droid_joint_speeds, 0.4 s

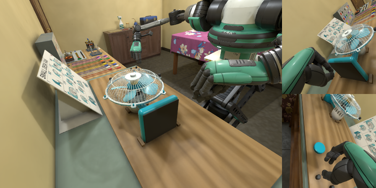R joints 119 107 -120 104 116 -64 -65, 367 -443 906, 2 2 -100, 58 81 3, 22, tips 15 28 125, 24 65 126, 6 66 126, -10 41 66, -21 39 60. L joints 82 76 -75 110 116 -35 -33, 525 196 1035, 25 -33 -91, -57 71 -42, 0, tips 15 -40 124, 17 -52 125, 6 -44 68, -10 -41 60, -21 -40 55. Torso joints 258. Base. Camera 773 372 1246, -36 -74 -57, -87 48 -9

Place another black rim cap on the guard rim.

[-0.04, 0.05, -0.02, -0.07, 0.00, 0.06, -0.03, 0.76, 0.000, 0.000, 0.000, 0.000, 0.000, 0.000, 0.000, 0.000, 0.000, 0.000, 0.000, 0.000, 0.000, 0.000, 0.000, 0.00, 0.00, 0.00, 0.01, 0.00, 0.00, 0.01, 1.00, 0.000, 0.000, 0.000, 0.000, -0.003, 0.000, 0.000, 0.000, 0.000, 0.000, 0.000, 0.000, 0.000, 0.000, 0.000, -0.001, 0.000, 0.000, 0.000]
